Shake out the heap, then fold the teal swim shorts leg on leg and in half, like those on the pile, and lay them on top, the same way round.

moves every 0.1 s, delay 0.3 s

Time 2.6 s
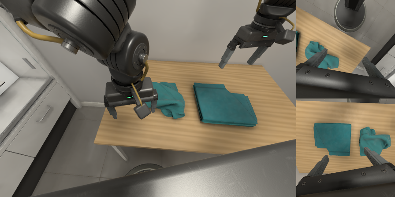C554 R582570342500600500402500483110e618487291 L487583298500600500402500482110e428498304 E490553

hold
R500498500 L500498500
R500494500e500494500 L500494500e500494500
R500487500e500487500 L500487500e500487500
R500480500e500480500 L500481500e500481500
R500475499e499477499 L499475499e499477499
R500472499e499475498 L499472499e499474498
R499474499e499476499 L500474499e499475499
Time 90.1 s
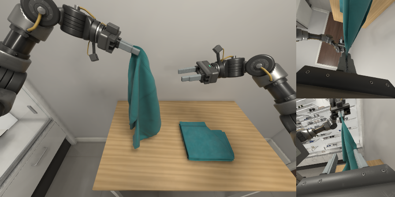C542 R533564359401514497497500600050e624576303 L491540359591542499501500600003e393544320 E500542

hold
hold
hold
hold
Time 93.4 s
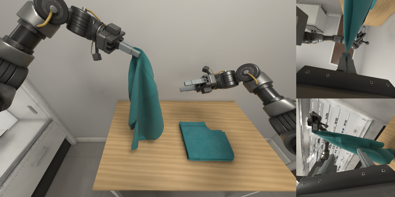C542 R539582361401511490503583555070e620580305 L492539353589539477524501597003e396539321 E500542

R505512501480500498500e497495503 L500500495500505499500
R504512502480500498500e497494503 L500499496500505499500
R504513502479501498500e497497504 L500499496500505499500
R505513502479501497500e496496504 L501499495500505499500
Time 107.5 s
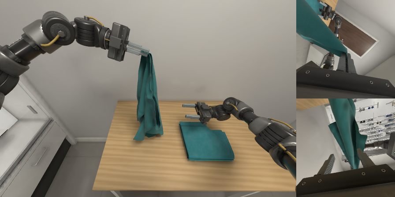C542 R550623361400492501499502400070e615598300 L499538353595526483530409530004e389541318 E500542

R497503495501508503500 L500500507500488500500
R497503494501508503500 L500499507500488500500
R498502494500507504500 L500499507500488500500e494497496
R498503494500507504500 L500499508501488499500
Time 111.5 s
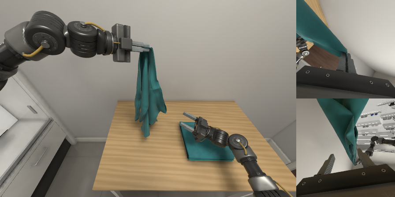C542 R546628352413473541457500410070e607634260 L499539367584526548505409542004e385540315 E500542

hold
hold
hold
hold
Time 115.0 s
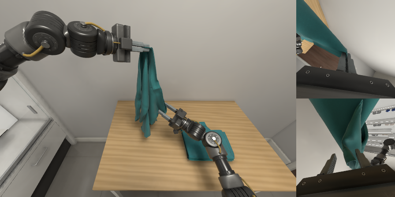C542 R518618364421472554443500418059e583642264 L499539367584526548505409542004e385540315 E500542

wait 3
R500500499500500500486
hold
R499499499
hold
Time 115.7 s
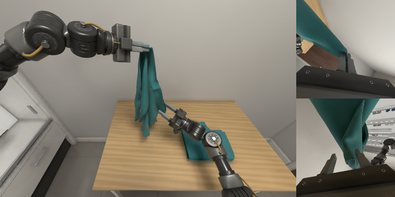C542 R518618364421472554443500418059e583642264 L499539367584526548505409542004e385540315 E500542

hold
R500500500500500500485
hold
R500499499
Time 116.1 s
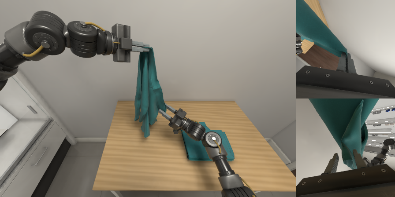C542 R518618364421472554443500418045e583642264 L499539367584526548505409542004e385540315 E500542

R500499499500500500490
R500499499500500500490
R499499499500500500492
hold
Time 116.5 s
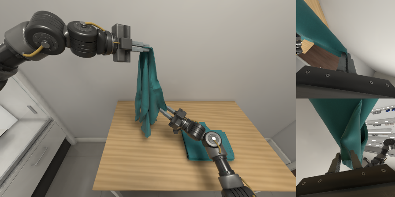C542 R518618364421472554443500417030e583642264 L499539367584526548505409542004e385540315 E500542

hold
hold
R500500499500500500494
R500500499500500500494
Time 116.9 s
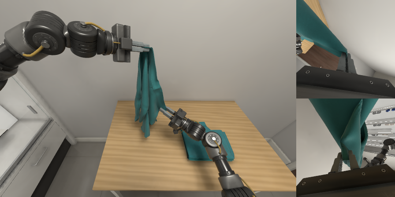C542 R517618363421472554443500417014e583642263 L499539367584526548505409542004e385540315 E500542

R500499499
hold
hold
hold
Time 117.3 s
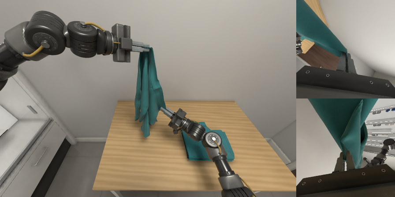C542 R517618363421472554443500417007e583642263 L499539367584526548505409542004e385540315 E500542

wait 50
R502492499500498497500 L495501498496500500500
R503484498499496494500 L490503497492500500500
R505479498498495492500 L486504496490499500500
R504480497497495492500 L486504496490499500500
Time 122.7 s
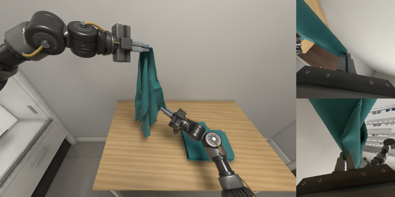C542 R517618363421473554444500417007e583642263 L499539367584526548505409542004e385540315 E500542

R505479497498495492500 L486504496490499500500
R505480497498495492500 L487504497489500500500
R505480498498495492500 L487505497489500500500
R504480498497495492500 L487505497490500500500
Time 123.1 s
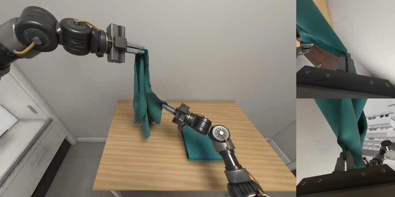C542 R519610362415483550449503414007e589639268 L494540365583533545504416554003e382539313 E500542

R504479498497495492500 L486504496490499500500
R504479497498494492500 L486504496490499500500
R504479497498494492500 L486503496490499500500
R505479497498494492500 L486504496489500500500e493496494
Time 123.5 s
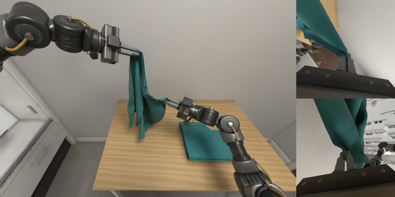C542 R521602362411494544455505411007e597633275 L488543364583539540504424565003e379538311 E500542

R505479498498495492500 L487504497489500500500e494497495
R505479498498495493500 L487505496489500500500e494497495
R504479498498495492500 L487505496490499500500
R504479497497495492500 L486504496490499500500
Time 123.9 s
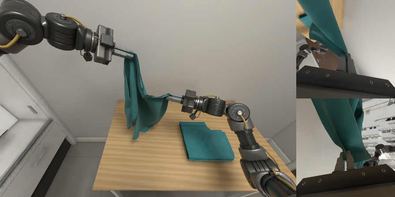C542 R522595361408504538462506408007e603624284 L484544363583544535503433574003e377537309 E500542

R505478497497495492500e515467522 L486504496490500500500
R505479497498495492500e518463520 L486504497489500500500
R505479498498494492500e520459518 L487504497489500500500
R505479498498494492500e518458516 L487504496490500500500
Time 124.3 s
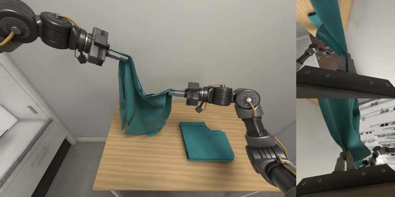C542 R524586360406516531470507405007e608613293 L478547362583549529503446584003e374537307 E500542

R505479498497495493500e516457515 L487505496490499500500
R504480497497495492500e513457514 L486505496490499501500
R504479497498495492500e511456513 L486504497489499501500
R505479497498495492500e508457512 L487503497490500500500
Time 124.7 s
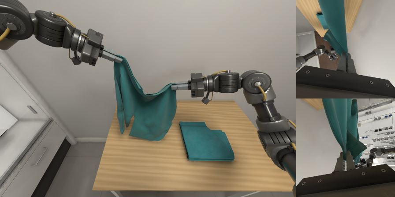C542 R526578359407527523478507403007e615598300 L472548361583552522503458591003e373537306 E500542

R505479497498495492500e506457511 L487504496490500500500
R505479498498494492500e504455510 L487505496490500500500
R504479497498494492500e502456508 L486504496489499500500
R504479497497495492500e500455508 L486504496489499500500
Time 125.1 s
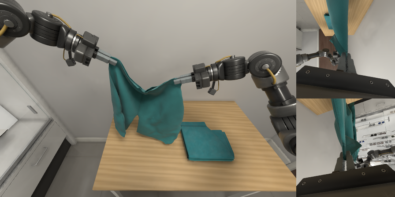C542 R528570358409538516485505401007e620581305 L467550360582555515502472596003e372536305 E500542

R504479497497495492500e498455506 L486504496489500500500
R505479498498495492500e497456506 L487504496490500500500
R505479498498495492500e495456504 L487504497490499500500
R504481498498495493500e494458502 L487505497490499500500
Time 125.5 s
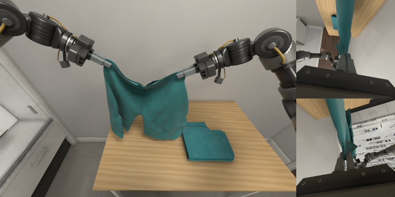C542 R529563357412547509492503400007e621564309 L462552358582557508501484599003e371536304 E500542

R502486498499497495500 L491502498
hold
L500500499499500501500
hold
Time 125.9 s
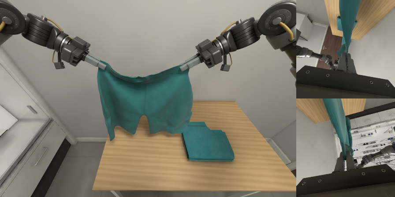C542 R531555357417555501499501400007e619546310 L457553357582557501500498600003e370536304 E500542

hold
hold
hold
hold
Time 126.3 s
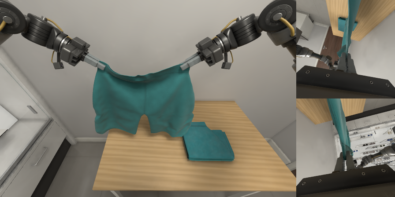C542 R531554357418557501500500400007e618543310 L456554357582557500500501600003e371535304 E500542

hold
hold
hold
hold
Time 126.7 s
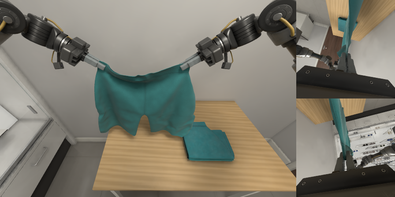C542 R531554357418557501500500400007e619543310 L456554357582558500500501600003e371535304 E500542

hold
hold
hold
hold
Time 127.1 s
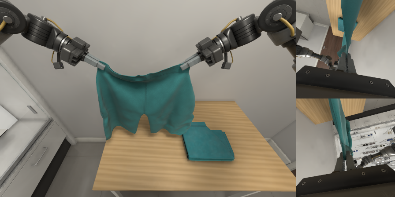C542 R531554357418557501500500400007e618543310 L456554357582558500500501600003e371535304 E500542

hold
hold
hold
hold
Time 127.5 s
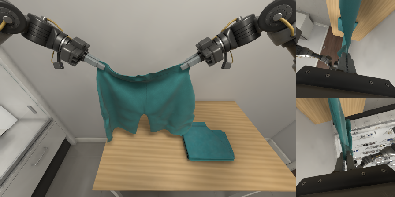C542 R531554357418557501500500400007e618543310 L456554357582558500500501600003e371535304 E500542

hold
hold
hold
hold
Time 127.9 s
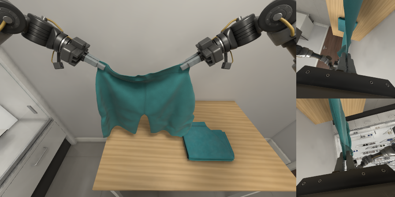C542 R531554357418557501500500400007e618543310 L456554357582558500500501600003e371535304 E500542

hold
hold
hold
hold
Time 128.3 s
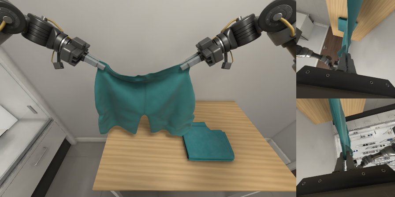C542 R531554357418557501500500400007e618543310 L456554357582558500500501600003e371535304 E500542

hold
hold
hold
hold
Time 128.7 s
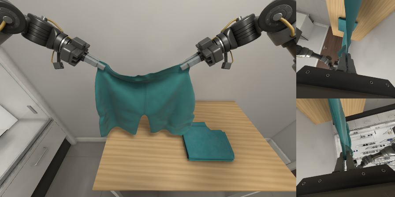C542 R531554357418557501500500400007e618543310 L456554357582558500500501600003e371535304 E500542

hold
hold
hold
hold
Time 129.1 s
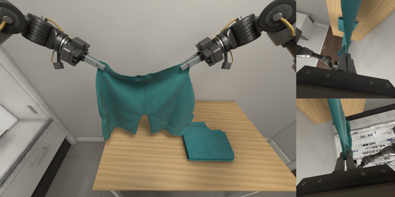C542 R531554357418557501500500400007e618543310 L456554357582558500500501600003e371535304 E500542

hold
hold
hold
hold
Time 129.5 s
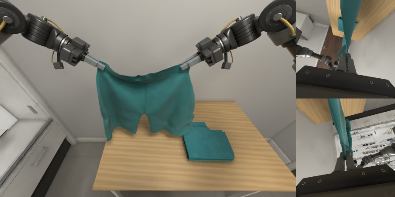C542 R531554357418557501500500400007e618543310 L456554357582558500500501600003e371535304 E500542

hold
R501499500
R503499500 L498500499
R504499499500500499500e503494497 L496500499
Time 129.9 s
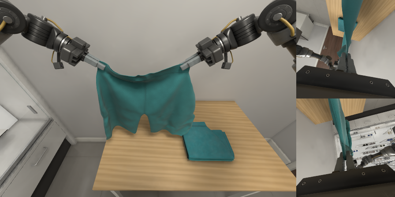C542 R531554357418557501500500400007e618543310 L456554357582558500500501600003e371535304 E500542

R505500499e504493496 L495500500500501501500
R505499499500500499500e505491495 L495499500
R506500500500500499500e505492495 L495499499501500502500
R506499500500500499500e505492495 L495499499
